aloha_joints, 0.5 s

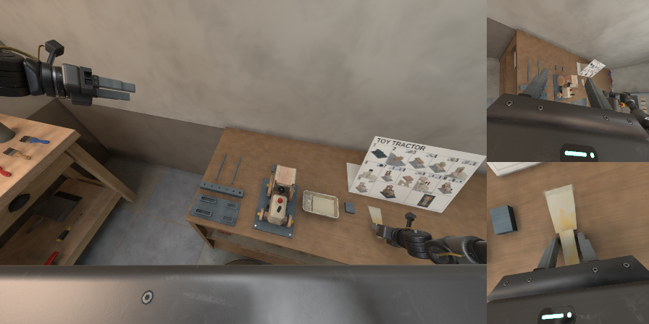R joints 39 67 -122 77 18 -18 -68, 337 -613 797, 47 -13 -87, -25 -97 0, 38. L joints 91 73 -79 108 -42 24 -54, 557 316 1334, 44 -75 -50, -43 -66 61, 70. Torso joints 938. Base. Head 0 55. Camera 122 0 1623, 57 0 -82, 0 -100 0
[1.588, 1.282, -1.381, 1.893, -0.734, 0.415, -0.950, 0.64, 0.679, 1.166, -2.121, 1.342, 0.311, -0.308, -1.185, 0.34, 0.938, 0.000, 0.000, 0.000, -0.002, 0.959]

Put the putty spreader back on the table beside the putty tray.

[1.587, 1.282, -1.381, 1.894, -0.733, 0.414, -0.949, 0.64, 0.705, 1.204, -2.118, 1.397, 0.294, -0.320, -1.207, 0.34, 0.938, 0.000, 0.000, 0.000, -0.002, 0.959]
